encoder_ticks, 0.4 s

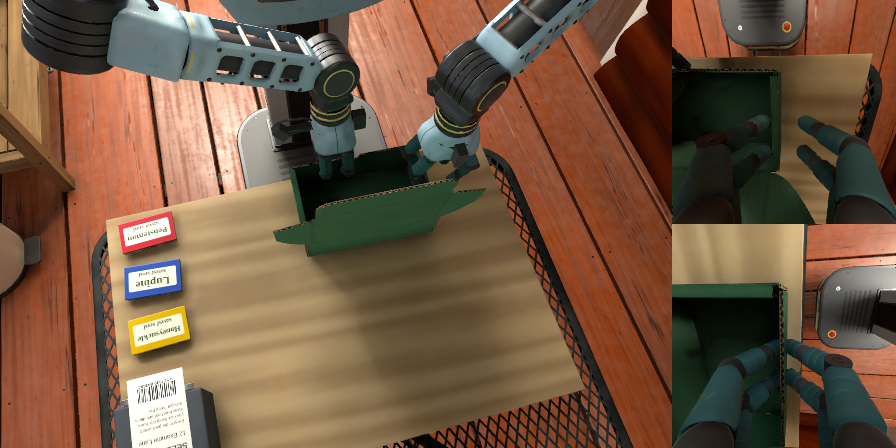R joints 117 17 -120 124 -86 60 101, 345 -29 792, 13 0 -99, -99 1 -13, 0, tips 19 -5 130, 19 7 130, -19 6 130, -19 -6 130. L joints 125 35 -127 115 -69 65 155, 416 120 840, 0 -3 -100, 2 100 -3, 28, tips 18 22 131, 19 -23 131, -19 -22 131, -19 22 130. Torso joints 566. Base. Camera 773 -133 1560, -39 10 -92, 24 97 0
3383,2242,678,3457,1065,2728,3201,0,19,-5,130,19,7,130,-19,6,130,-19,-6,130,3465,2444,607,3355,1266,2782,3812,28,18,22,131,19,-23,131,-19,-22,131,-19,22,130,566,0,0,2048

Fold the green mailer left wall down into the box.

3384,2242,678,3457,1064,2728,3203,0,19,18,115,19,-31,100,-19,-30,102,-19,31,99,3449,2472,586,3364,1241,2758,3796,28,18,23,131,19,-23,131,-19,-22,131,-19,23,131,566,0,0,2048
